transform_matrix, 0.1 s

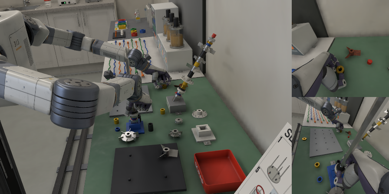R 472 20 74, -28 23 -93, 64 77 0, 15, tips 17 26 106, 17 67 108, 7 44 67, -10 42 60, -21 41 54. L 641 380 0, 22 -39 -89, -87 -50 0, 12, tips 17 -28 106, 17 -65 108, 6 -45 66, -10 -42 58, -22 -41 53. Camera 491 -976 612, 3 90 -43, 99 -8 -9
right matrix: -0.716 0.638 -0.284 0.472 0.594 0.770 0.233 0.020 0.368 -0.002 -0.930 0.074; gripper: 0.015; thumb: 0.017 0.026 0.106; index: 0.017 0.067 0.108; middle: 0.007 0.044 0.067; ring: -0.010 0.042 0.060; little: -0.021 0.041 0.054
left matrix: 0.443 -0.869 0.222 0.641 -0.775 -0.495 -0.392 0.380 0.450 0.001 -0.893 0.000; gripper: 0.012; thumb: 0.017 -0.028 0.106; index: 0.017 -0.065 0.108; middle: 0.006 -0.045 0.066; ring: -0.010 -0.042 0.058; little: -0.022 -0.041 0.053

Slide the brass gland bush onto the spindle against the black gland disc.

right matrix: -0.716 0.638 -0.283 0.473 0.594 0.770 0.233 0.020 0.366 -0.002 -0.930 0.073; gripper: 0.016; thumb: 0.017 0.024 0.106; index: 0.017 0.069 0.108; ring: -0.010 0.042 0.059; little: -0.021 0.040 0.054
left gripper: 0.000; thumb: 0.017 -0.030 0.105; index: 0.018 -0.062 0.107; ring: -0.010 -0.041 0.059; little: -0.021 -0.041 0.054
